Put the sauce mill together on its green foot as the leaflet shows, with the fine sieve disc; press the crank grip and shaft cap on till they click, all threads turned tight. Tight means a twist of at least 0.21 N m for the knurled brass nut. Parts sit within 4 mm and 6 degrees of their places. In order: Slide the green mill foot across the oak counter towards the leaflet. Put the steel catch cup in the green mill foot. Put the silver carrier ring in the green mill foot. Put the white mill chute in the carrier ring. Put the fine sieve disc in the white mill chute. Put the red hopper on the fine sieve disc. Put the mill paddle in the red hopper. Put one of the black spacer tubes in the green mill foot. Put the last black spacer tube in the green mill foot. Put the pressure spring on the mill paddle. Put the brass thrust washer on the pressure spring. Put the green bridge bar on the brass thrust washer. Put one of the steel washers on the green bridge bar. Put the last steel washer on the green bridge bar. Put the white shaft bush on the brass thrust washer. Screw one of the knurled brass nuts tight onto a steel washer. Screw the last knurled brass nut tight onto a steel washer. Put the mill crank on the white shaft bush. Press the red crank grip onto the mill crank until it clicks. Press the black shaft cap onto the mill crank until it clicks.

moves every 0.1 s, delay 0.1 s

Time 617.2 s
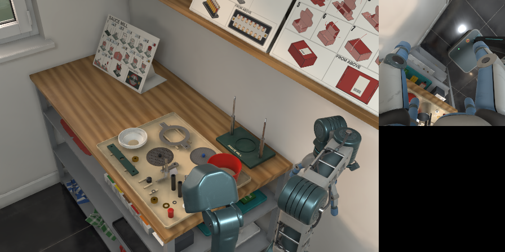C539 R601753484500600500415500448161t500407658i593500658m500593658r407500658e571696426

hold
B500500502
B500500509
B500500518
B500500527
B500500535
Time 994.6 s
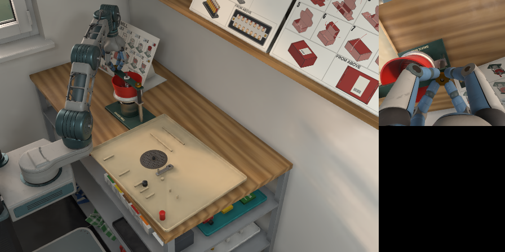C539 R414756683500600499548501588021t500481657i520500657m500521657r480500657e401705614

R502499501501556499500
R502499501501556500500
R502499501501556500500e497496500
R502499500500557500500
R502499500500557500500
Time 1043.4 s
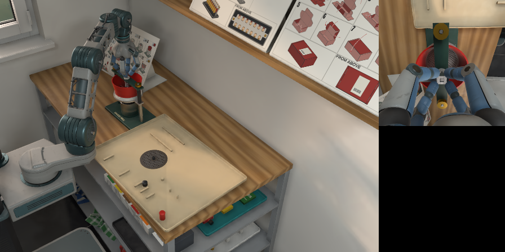C539 R430753665500600501400500510023t500481657i519500656m500523656r477500657e407699597

R500507500t499514493i481502490m495474485r528502483
Rt499514493i481502490m495473485r528502483
Rt499514493i481502490m495474485r528502484
R500501500t499514493i481502490m495474485r528502484
Rt499514493i481502490m495474485r528502484
Rt499510495i486502493m497480490r521502489
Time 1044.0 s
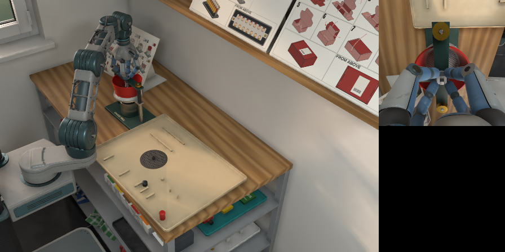C539 R430756664500600501400500510023t500481657i519500657m500523656r477500657e408702597

Rt500504499i495501498m498493497r508501497
Rt500499500i501500500m500501500r499500500
Rt500497500i503500500m500503500r497500500
Rt500496500i504500500m500504500r496500500
hold
Rt500498500m500503500
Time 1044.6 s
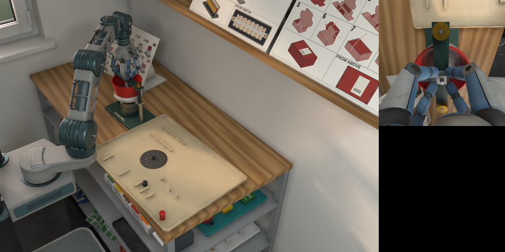C539 R430756665500600501400500510030t500477657i523500657m500526657r474500657e408702597

Rt500497500i503500500m500501500r501500500
Rt500497500i503500500m500499500r501500500
Rm500499500r500500501
hold
Rt500499500i501500500r499500500
Rm500501501
R500500500500504500500t500502500i498500501m500498501r503500500
R500500500500521501500t500504499i495500499m500495499r507500498
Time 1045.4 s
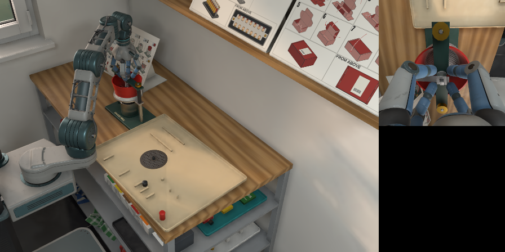C539 R430756664500600501401500510037t500472657i527500657m500528657r472500657e408702597

R500500500500540501500t500503500i498500500m500497500r503500500e493499509
R500500500499549501500t500504498i493500497m500493497r507500497
R499501500499551500500t500508496i487500494m500487494r513500494
R500501499499551500500t500499501i501500501m500501501r499500501
R501501499499550501500m500503502
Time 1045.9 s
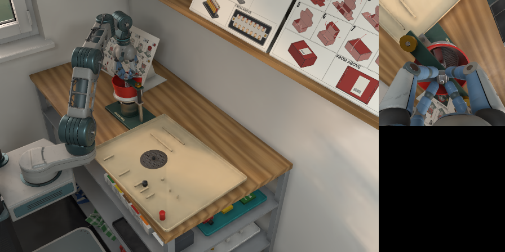C539 R430756665499600502435498576026t500477656i523500656m500522656r478500656e405701601

R500501500499550501500t500499501i499500500m500500501r501500500
R500501500499551500500t500503498i493500497m500494497r506500497
R500500499499551500500t500499500i501500500m500501500r499500500
R500500500499547500500t500499501
R500501500500529500500
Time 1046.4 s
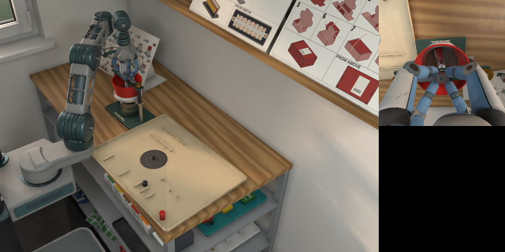C539 R430756664499600502523499597029t500476657i524500657m500524657r476500657e402701606

R499501500500508500500
R500500499500489500500
R500500499500480500500
R500500500500484500500
R500500500
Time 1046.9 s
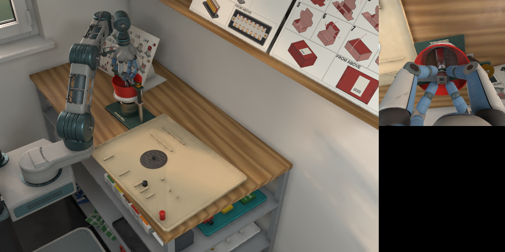C539 R430756664499600502522499598031t500475658i525500657m500525657r475500657e402701607

hold
hold
R501492500
R501485500
R499481500
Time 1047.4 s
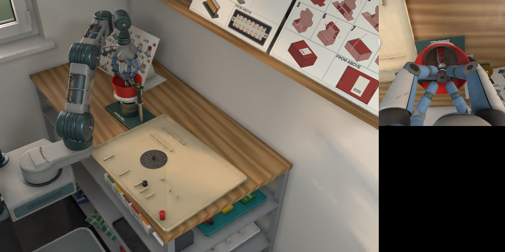C539 R430754665499600502519499598031t500475658i525500657m500525657r475500657e402700606

R500481500
R500481500e480485495
R499480500e483490495
R498479499500500499500e492495497
R502479496
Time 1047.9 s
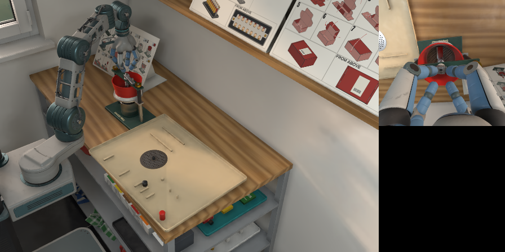C539 R429744665499600501519499598031t500475658i525500657m500525657r475500657e394692604

R508481482500504499500
R511485466500509500500
R514496454500513500500
R515508450499514500500
R513513458499511500500
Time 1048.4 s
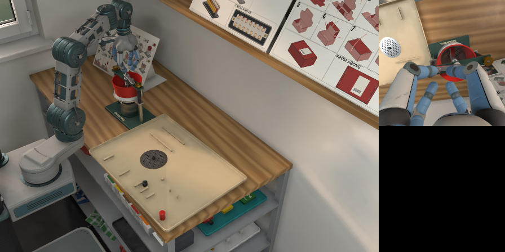C539 R434738649501600501533499594031t500475658i525500657m500525657r475500657e392689594

R510511467500509501500
R509509472500508500500
R509510470500508501500e499498478
R512513460500511501500
R515516452500513501500
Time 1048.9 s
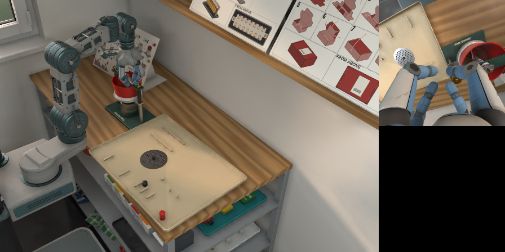C539 R439744631501600501549499587031t500475658i525500657m500525657r475500657e389687581

R515517449500514501500
R514517449499514500500
R515517448499514500500
R515517448499514500500
R516517449500514500500
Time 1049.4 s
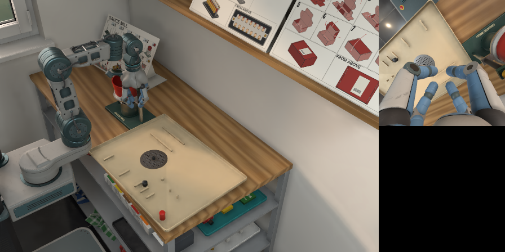C539 R447754604500600501569500572031t500475658i525500657m500525657r475500657e386686568

R515517449500514500500
R515516449499514500500
R515516449499514500500
R515517449499514500500
R516518448499514500500
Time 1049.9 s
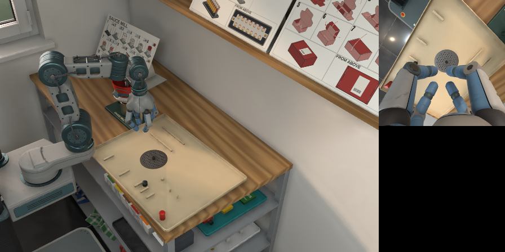C539 R456763577500600501586500552031t500475658i525500657m500525657r475500657e386687562

R516517449499514500500
R515517449500514500500
R515517449500514499500
R515517449499514499500
R515517449499514500500
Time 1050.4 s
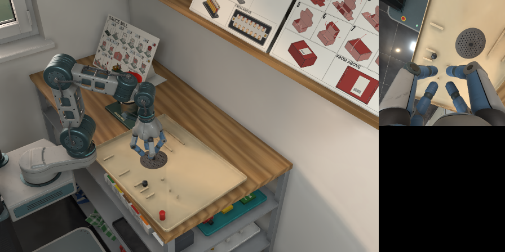C539 R464772549500600501596500528031t500475658i525500657m500525657r475500657e394686556

R515517449499514500500
R516517449500514499500
R515517449500514499500
R515517449499514499500
R515518450499514500500
